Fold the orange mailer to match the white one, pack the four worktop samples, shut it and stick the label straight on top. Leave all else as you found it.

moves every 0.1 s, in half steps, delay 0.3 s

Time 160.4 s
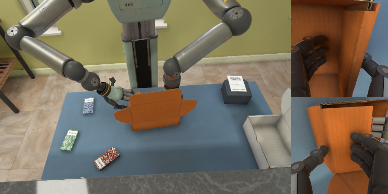C550 R475684395561578509578438511045t500468645i523530646m500530646r477532646e369605425 L528704400509600501599491513051t500535645i523466647m500467647r477467647e582596419

R513514501497500523500r500497500 Lr500494501
R514510502495500531500r500496500 Lm500492501
R513512501496500533500t500501500i500499500m500499500r500499500
R511512500496500533500i500501500m500500501 Li500490502
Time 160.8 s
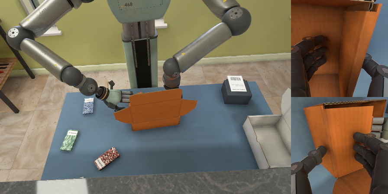C550 R476687395563577509577437511050t500466645i523533646m500533646r477536646e371607424 L528704400509600501599491513050t500535645i523466646m500467647r477467647e581596419

R509512500496500533500t500504499i500498500m500498500r500499500e554494452 Lr500494502
R508514501494500533500t500506499m500497500r500497500e558492451 Li500491502m500493502
R508514501495500531500i500497500
R506518501497500527500i500497500m500497500r500497500
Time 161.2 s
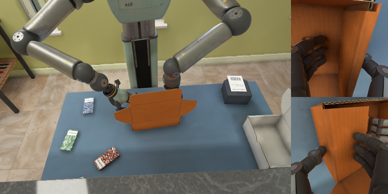C550 R478690395544590507589456512050t500466645i523533646m500534647r477534646e381607415 L528704400509600501599491513051t500535645i523466646m500467646r477467646e581596419

R506524501497500527500t500504500i500497500m500497500
R508532501497500527500t500504500r500498500
R508534501497500527500t500504500i500498500r500498500e574496465
R506534501497500523500t500505500i500498500e564486469 Li500492502
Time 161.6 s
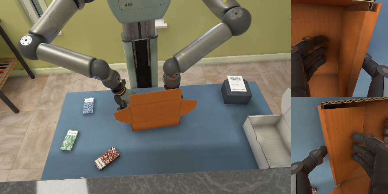C550 R478693395524597504596476514044t500470644i523530646m500531646r477531646e393606407 L528704400509600501599491513051t500535645i523466646m500467646r477467646e581596419

R503530499498500514500t500507499i500497500m500498500r500497500e546486479
R498524499499500508500t500508499i500497500m500497500e525494489
R496514498t500509498i500496499m500496499r500496499 Li500492502
R496510498499500502500t500509498i500495499m500495499r500496499 Li500492503m500493503
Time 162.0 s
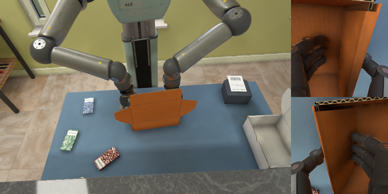C550 R479700395507600501599493514042t500470645i523528646m500529646r477530646e406605401 L528704400509600501599491513051t500535645i523466646m500467646r477467646e581596419

R498508499t500509498i500495499m500495499r500495499
R497508501499500506500t500509498i500494499m500495499r500495499
R497508501500500511500t500509498i500494499m500495499r500495499e529490489 Lr500493502
R498508499500500511500t500509497i500494499m500494499r500495499e534484487 Li500492502
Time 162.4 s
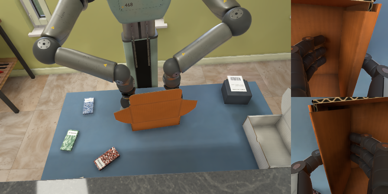C550 R477703395504600501599496514033t500475644i523525646m500526646r477527646e407605401 L528704400509600501599491513050t500535645i523466647m500467647r477467646e582596419

R498508499499500508500t500510497i500493499m500494499r500494499e526488490
R496508500500500500500t500510497m500494499 Li500493502m500493502
R494506499501500492500t500511497i500494499m500494499r500495499
R494506499503500488500t500511497i500493499m500494499r500494499 Lm500493501
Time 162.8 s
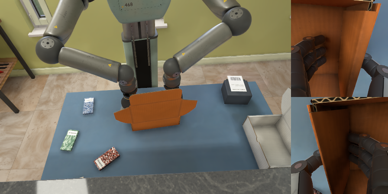C550 R477704395497600500599503514027t500478643i523523645m500523645r477523645e412602398 L528704400509600501599491513051t500535645i523466647m500467647r477467647e581596419

R494506499503500484500t500511497i500492499m500493499r500493499
R494506499503500477500t500511497i500490498m500491498r500492499e435516528
R491504500503500473500t500512496i500489497m500490497r500491498
R492504499504500476500 Li500494501r500493501
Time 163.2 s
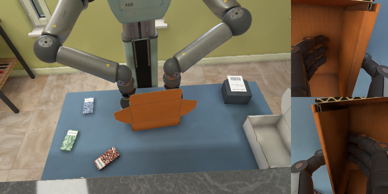C550 R476704394503600501599497514024t500481643i523522646m500522646r477522645e405603400 L528704400509600501599491513051t500535645i523466647m500467647r477467647e582596419

R494504499504500482500t500513496i500487496m500489497r500489497
R496502500503500484500m500488496r500488496
R496502500502500486500t500512496i500486495m500487496r500487496
hold
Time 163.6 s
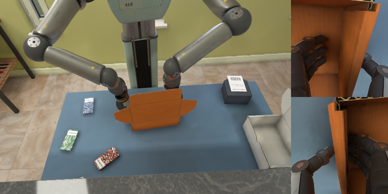C550 R475705394520598503597480514020t500484642i523521646m500522646r477522646e393605406 L528704400509600501599491513050t500535645i523466647m500467647r477467647e582596419

hold
R500502500500500500500i500486495
R502502501499500508500t500505498i500493498m500494498r500494498
R504502502497500516500t500499500i500501500m500501500r500501500
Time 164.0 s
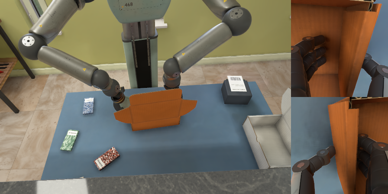C550 R475705394527596504595473513018t500485641i523521646m500521646r477521646e390605409 L528704400509600501599491513050t500535645i523466646m500467646r477467646e581596419

R504504500497500521500
R504504500498500523500i500501500m500501500r500501500
R506504501498500525500t500499500i500501500m500501500r500501500 Li500495502
R506504501497500523500t500497502i500498500m500499500r500499500
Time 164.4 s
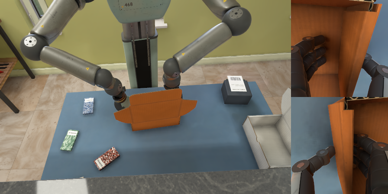C550 R475704394519598503597481514021t500484642i523522646m500522646r477522646e396605405 L528704400509600501599491513050t500535645i523466646m500467646r477467646e581596419

Rt500506499i500493498m500494498r500494498 Lr500492502
R500500500t500515495i500489497m500489497r500489497
R498498499501500498500t500519492i500489497m500489497r500489497
R500498500501500492500t500519492i500490497r500490498
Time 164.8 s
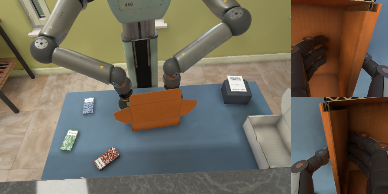C550 R476705394504600501599496514025t500481643i523523646m500523646r477523646e406605401 L528704400509600501599491513050t500535645i523466646m500467646r477467646e581596419

R500498500504500482500i500491497m500491498r500491498
R497498501503500473500i500491498r500491498
R498496499502500475500t500517492i500490497m500491497r500490497
R500496500502500481500m500490497
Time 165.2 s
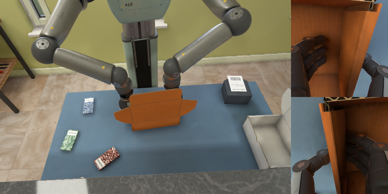C550 R475705394507600501599493514016t500485642i523518646m500518645r477519646e401605403 L528704400509600501599491513050t500535645i523467646m500467646r477467646e581596419

R502498501502500486500t500516493i500489497r500489497 Lr500491502
R502496501502500486500 Lm500492502
R502496501 Li500495502
hold
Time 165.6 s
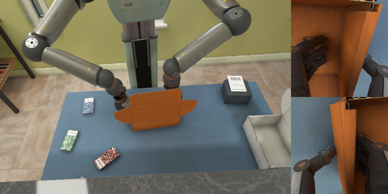C550 R474705394522597503596477514013t500487642i523518646m500518646r477518646e391606408 L528704400509600501599491513050t500535645i523467646m500467646r477468646e581596419

hold
R506498501499500508500t500508497i500495498m500495499r500495498
R508498501498500519500t500500499i500501500m500501500r500501500
R508500501498500523500t500499500e556490468 Lm500491502r500490502
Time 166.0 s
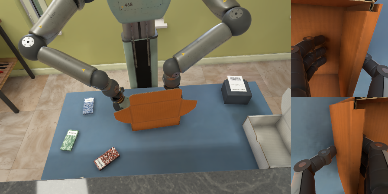C550 R474705394527596504595473514013t500487642i523517647m500517646r477517647e389606409 L528704400509600501599491513050t500535645i523467646m500467646r477467646e581596419

R508502501498500523500i500501500m500501500r500501500
R508502501496500524500t500501500i500501500m500501500r500501500
R506502501497500523500t500498501i500498499m500499500r500497499
Rt500508498i500493498m500494499r500493498
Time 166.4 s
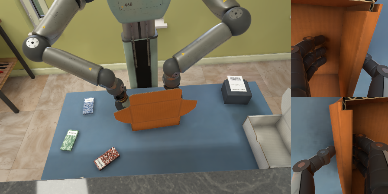C550 R475705394515599503598485514017t500484642i523518647m500519646r477519647e399605404 L528704400509600501599491513050t500535645i523467647m500467647r477467646e581596419

R502500501t500517493i500488496m500490497r500488496
R498500499501502498500t500521490m500489496
R500500500501500494500t500520491i500491497r500490497
R500498500501500483500
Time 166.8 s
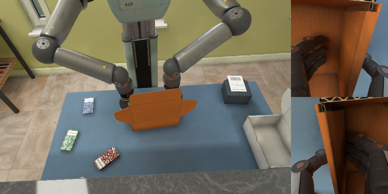C550 R476705395504600501599496514018t500482643i523517646m500517646r477517646e406604401 L528704400509600501599491513050t500535645i523467647m500467647r477467647e581596419

R500496500502500475500i500492497 Li500496502r500490502
R500498500504500476500t500518492m500492497
R500498500502500481500r500491496
R502496501503500484500i500491497 Lr500489502
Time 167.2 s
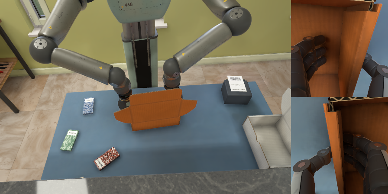C550 R475705394512599502598488514010t500486642i523514645m500514645r477514646e397605404 L528704400509600501599491513050t500535645i523467647m500467647r477467647e581596419

R503496499502500486500m500491497
hold
R504496500500500496500
hold
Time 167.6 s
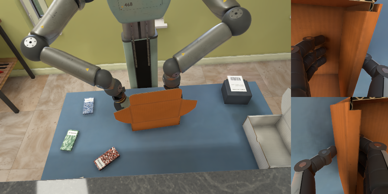C550 R474705394525597504596475513009t500488642i523514646m500514645r477514646e390606409 L528704400509600501599491513050t500535645i523467647m500467647r477467647e581596419

hold
Rt500511496i500493498m500494498r500493498
Rt500508497i500495498m500495498r500495498 Lm500490501
Rt500506498i500496499m500497499r500496499
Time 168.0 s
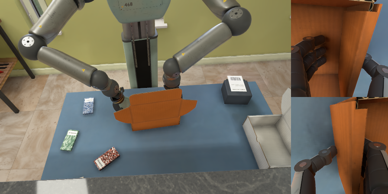C550 R474705394527596504595472513009t500488642i523514646m500514646r477514646e389606409 L528704400509600501599491513050t500535645i523467647m500467647r477467647e581596419

Rt500504499i500497499r500497499
Rt500504499i500498499m500498499r500498499 Lr500488501
Rt500503499
Rt500503499i500499499m500499499r500499499 L502500501500500500500
L502498501502500495500
Rt500503499 L503498503i500499500m500499500r500497500
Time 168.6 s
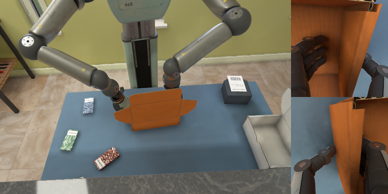C550 R474705394527596504595472513011t500486643i523514647m500515646r477515646e389606409 L528704400509600501599491513051t500535645i523466647m500466646r477467646e581596419

Rm500499500 L501494507i500502499m500505500r500505500
Rm500498500 L501484507t500505500i500498498m500502499r500501499
L501462503t500508500i500494498m500498499r500499499e496472494
L502446501t500509500i500492499m500495499r500496499e498444490
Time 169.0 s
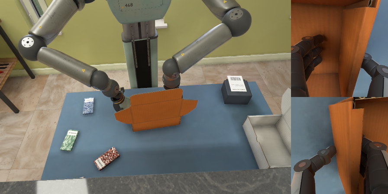C550 R475705394528596504595472513012t500486643i523515646m500516646r477516646e389606409 L528703400511599502598489513056t500535645i523465648m500461647r477460647e581595419

L501440503t500507500r500497500e499444493
L499438502500498500500i500497500e498444495
L493440501497494501500m500499500e497442497
L485444504493488506500e505454502
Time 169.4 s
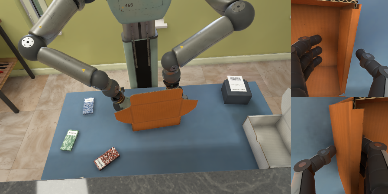C550 R475705394528596504595472513012t500486643i523515646m500516646r477516646e388606409 L528693400512599502598488513067t500542645i523458646m500458646r477458646e581586418

L473454506483470514500e526476511
L463466505474454524500
L459478508472446529500
L459484508475444533500
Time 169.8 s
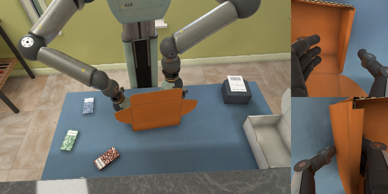C550 R475705394528596504595472513012t500486643i523515646m500515646r477516646e389606409 L525681400507600496596495526070t500544645i523457646m500457646r477457647e583576419

L462490512478446536500
L464490513479446539500e544550528
L467490516482448542500e544554535
L468492519483450545500e547556538
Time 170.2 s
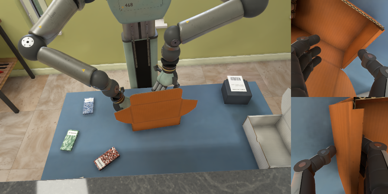C550 R475705394528596504595472513012t500486643i523515646m500515646r477516646e389606409 L515677401488596476576524560070t500544645i523457646m500457646r477457647e592581423

L469494521485452548500e552558547
L470496524489454550500e552570560
L473498521491460546500e555576570
L476500520492468542500e553582584
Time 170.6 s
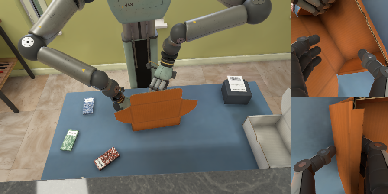C550 R475705394528596504595472513012t500486643i523515646m500515646r477516646e389606409 L508676404471585457536552578070t500544645i523457646m500457646r477457647e602592431

L478500521496472540500e548594600
L481502518496474540500e534600607
L482506516496476540500e516596603
L481508513497476542500e497590592
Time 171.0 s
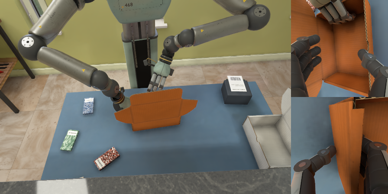C550 R475705394528596504595472513012t500486643i523515646m500515646r477516646e389606409 L502675408459572444496560580070t500544645i523457646m500457646r477457647e612610447

L472512509497472551500e481588583
L467516501496472559500e470580568
L465520491496474559500e465564546
L461518479497480551500
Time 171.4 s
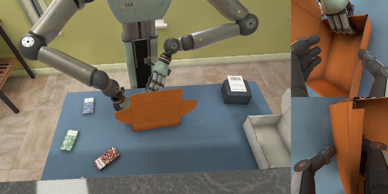C550 R475705394528596504595472513012t500486643i523515646m500515646r477516646e389606409 L497677411450557434461553575070t500544645i523457646m500457646r477457647e612630467

L457510468498490530500
L455506463
L454502460499500502500
Ri500499500m500497499r500498500 L460500467
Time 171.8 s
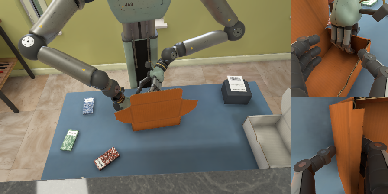C550 R475705394528596504595472513012t500486643i523515646m500515646r477516646e389606409 L489681407444537426435535567070t500544645i523457646m500457646r477457647e604641472

L479498484
L495498498
hold
Rt500503499i500497500
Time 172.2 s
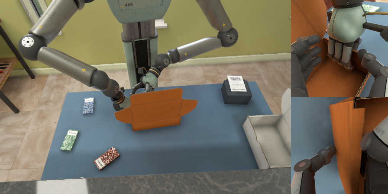C550 R475705394528596504595472513012t500486643i523515647m500515646r477516647e389606409 L481681399444537426434534567070t500544645i523457646m500457646r477457647e597644467

hold
hold
Rt500504499 L499502502
L501504503
L501508503
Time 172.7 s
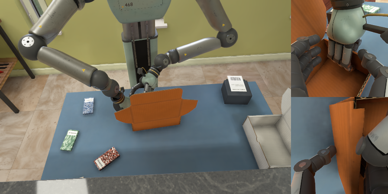C550 R475705394528596504595472513012t500486643i523515647m500515646r477516647e389606409 L481681399444537426434535567070t500544645i523457646m500457646r477457647e597644467

L502514501e498500495
L501516503e498500495
L504522502
Ri500498499m500497499r500498500 L504528500
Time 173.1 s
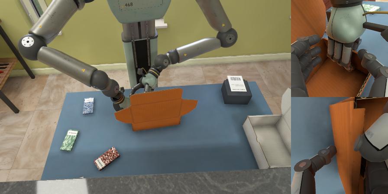C550 R475705394528596504595472513011t500487643i523515647m500515646r477515647e389606409 L481682399443536426434534567069t500544645i523457646m500457646r477457647e597644467

Rt500504499m500497499 L507534499t500504501
Ri500497499m500499500r500496499 L507538499t500506501
Rt500502500i500497499m500499500 L508542497t500508501
Rm500498500 L508544497t500510501
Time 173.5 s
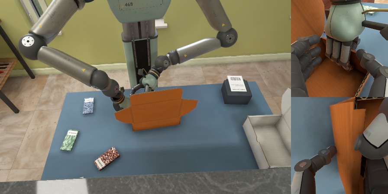C550 R475705394527596504595472513009t500487643i523513647m500514646r477514647e389606409 L481683400442535427434532568065t500540644i523457646m500457646r477457647e597644467

Rt500503499 Lt500511501
Lt500513501
Rt500504499 Lt500514501
Rt500503499 Lt500516501
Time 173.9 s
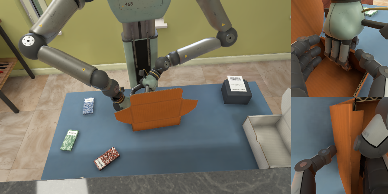C550 R475705394527596504595472513009t500486643i523512646m500513646r477513646e389606409 L481684400441534427433530568063t500538644i523457646m500457646r477457647e597644467

Ri500499500 Lt500517501
Rr500499500 Lt500518501
Rt500502500 Lt500518501
Rm500499500 Lt500519501
Rm500500499 Lt500519501
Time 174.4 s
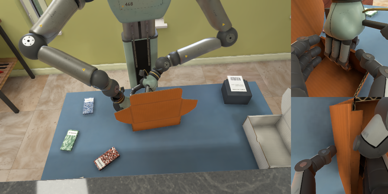C550 R475705394527596504595472513008t500487643i523512646m500512646r477513646e389606409 L481684400440534427433529568065t500540644i523457646m500457646r477457647e598644467

Rm500501500 Lt500520500
hold
Rm500499500 Lt500519500
Rm500499500 Lt500520499
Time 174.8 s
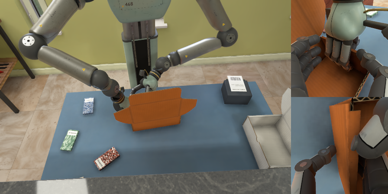C550 R475705394527596504595472513009t500486644i523512646m500513646r477512646e389606409 L481684400440533427433529568067t500542645i523457646m500457646r477457647e598644467

hold
Lt500520499
Ri500501500 L507548503
Rt500503499 L507554505
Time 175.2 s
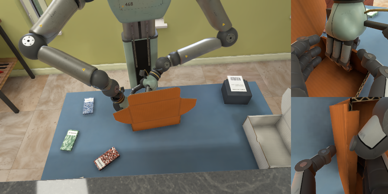C550 R475705394527596504595472513009t500486644i523512646m500512646r477512646e389606409 L481684399441533427432529568069t500543645i523457646m500457646r477457647e598644467

Ri500499500 L507556505t500519499
hold
Rr500501500 Lt500519499
hold
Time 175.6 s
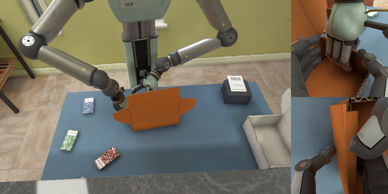C550 R475705394527596504595472513009t500486644i523512646m500512646r477512646e389606409 L481684399440533427432528568069t500543645i523457646m500457646r477457647e597644467

Rr500498499
Rt500502499r500498499
Lt500518499
Rr500499500
hold
Rm500501500
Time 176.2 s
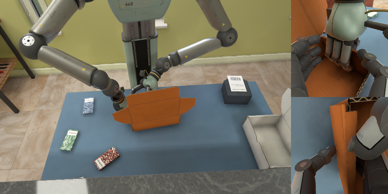C550 R475705394527596504595472513009t500486644i523512647m500512646r477512646e389606409 L481684399440532427432527568069t500543645i523457646m500457646r477457647e597644467

hold
Rr500500501
Rr500501500
Rr500499499 Lt500518499
Rt500501500r500499499
hold
L509546504
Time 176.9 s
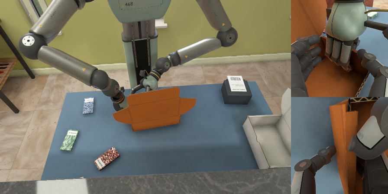C550 R475705394527596504595472513010t500486644i523511647m500513646r477512646e389606409 L481684399440533427432527568068t500543645i523457646m500457646r477457647e597644467

L507536503t500519499
L505526502
L503516503e493502495
L502514505
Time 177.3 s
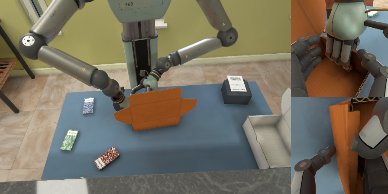C550 R475705394527596504595472513011t500485644i523511647m500513646r477512646e389606409 L481684399441534427432528568068t500543644i523457646m500457646r477457647e598644467

hold
Lt500514499
Lt500512499
Rt500502499m500499500
